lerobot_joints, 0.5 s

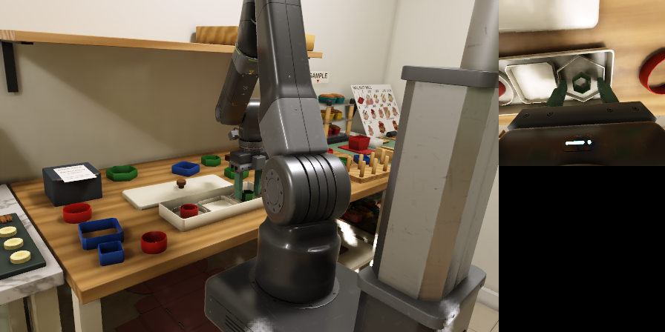R joints 19 35 108 0 37 -19, 400 -188 891, 0 0 -100, -1 -100 0, 58. Torso joints 471. Base. Camera -305 473 1270, 70 -65 -30, -67 -74 6
{"j1.pos": 19.4, "j2.pos": 35.0, "j3.pos": 108.1, "j4.pos": 0.2, "j5.pos": 36.9, "j6.pos": -18.7, "grip.pos": 53, "t1.pos": 471.0, "forward.pos": 0.0, "left.pos": 0.0, "turn_left.pos": 0.0}

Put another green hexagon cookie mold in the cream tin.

{"j1.pos": 16.3, "j2.pos": 33.4, "j3.pos": 100.7, "j4.pos": 0.6, "j5.pos": 44.8, "j6.pos": -14.5, "grip.pos": 53, "t1.pos": 471.0, "forward.pos": -0.2, "left.pos": 0.2, "turn_left.pos": 0.0}
